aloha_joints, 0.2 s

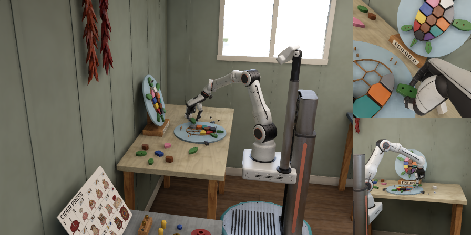R joints 47 22 94 26 57 -94, 570 -364 58, 0 0 -100, 99 15 0, 20, tips 21 38 176, 22 95 177, 9 64 89, -15 61 79, -31 59 72. Torso joints 377. Base. Camera 212 2207 1032, 17 -92 -35, -98 -19 1
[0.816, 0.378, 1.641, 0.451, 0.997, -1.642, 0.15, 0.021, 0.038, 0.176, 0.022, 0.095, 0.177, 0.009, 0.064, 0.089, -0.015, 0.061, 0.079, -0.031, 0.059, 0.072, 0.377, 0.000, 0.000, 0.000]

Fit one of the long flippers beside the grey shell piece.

[0.815, 0.375, 1.646, 0.452, 0.995, -1.642, 0.04, 0.023, 0.054, 0.172, 0.024, 0.080, 0.173, 0.009, 0.064, 0.089, -0.015, 0.062, 0.079, -0.030, 0.059, 0.072, 0.377, 0.000, 0.000, 0.000]
